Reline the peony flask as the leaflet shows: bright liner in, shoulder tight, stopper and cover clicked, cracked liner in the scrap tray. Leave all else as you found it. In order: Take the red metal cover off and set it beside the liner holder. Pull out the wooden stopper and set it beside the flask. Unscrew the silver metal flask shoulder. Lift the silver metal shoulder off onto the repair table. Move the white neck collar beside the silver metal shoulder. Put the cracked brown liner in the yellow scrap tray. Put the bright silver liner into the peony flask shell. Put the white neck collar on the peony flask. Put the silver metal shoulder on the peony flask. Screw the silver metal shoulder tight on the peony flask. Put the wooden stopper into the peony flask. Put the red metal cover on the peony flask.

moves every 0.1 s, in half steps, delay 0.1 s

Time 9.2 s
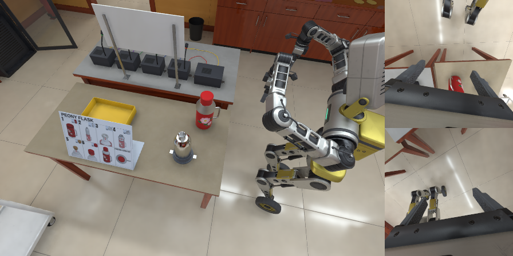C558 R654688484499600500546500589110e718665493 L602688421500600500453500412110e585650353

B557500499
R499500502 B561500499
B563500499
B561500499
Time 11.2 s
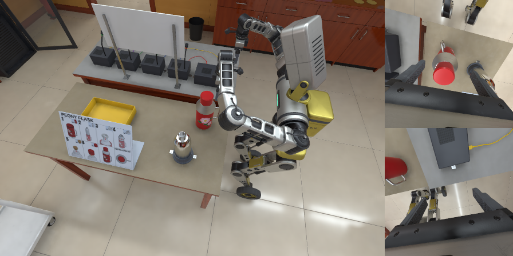C558 R571688496500600500519500598110e630665522 L540689420500600500481500402110e544650350

B500500579
B500500577
B500500574
B500500570
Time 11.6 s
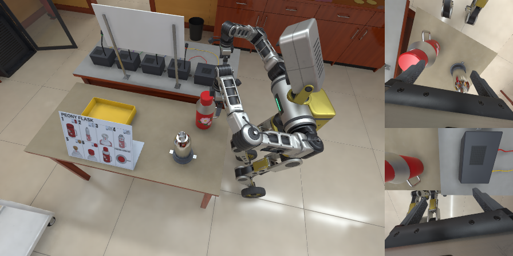C558 R548688477500600500495500600110e599665517 L536689396500600500505500400110e557650329

B500500564
B500500557
B500500548
B500500539
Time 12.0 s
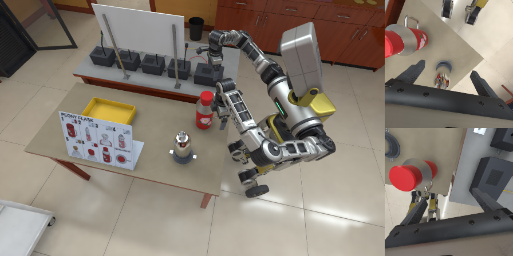C558 R533688458500600500475500597110e575665507 L537689376500600500524500403110e571650315

L499500502 B500500528
B500500517
R501500503 L500500504
hold
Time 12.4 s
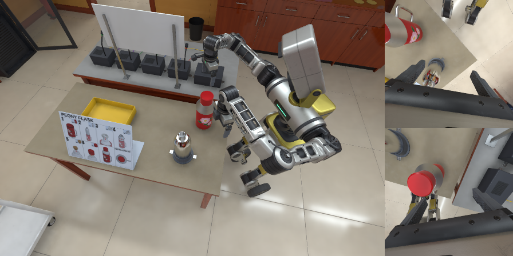C558 R528688448500600500467500594110e565665501 L539689368500600500533500406110e578650309

hold
hold
R501500498500502500500 L500502500
R499500493500508500500 L502506508504494500500
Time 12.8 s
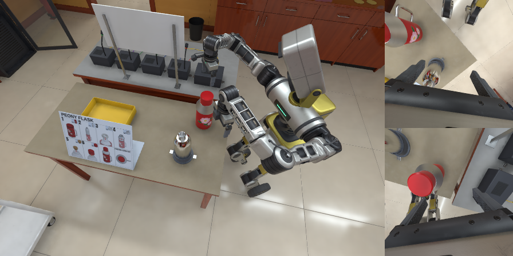C558 R528688448500600500467500594110e565665501 L539689368500600500533500406110e578650309

R499500481500518500500 L505514519511488501500
R497504464500538500500 L509528533520478502500
R499510449500554500500 L511544545529468502500
R498516437500566500500 L514556556536458502500
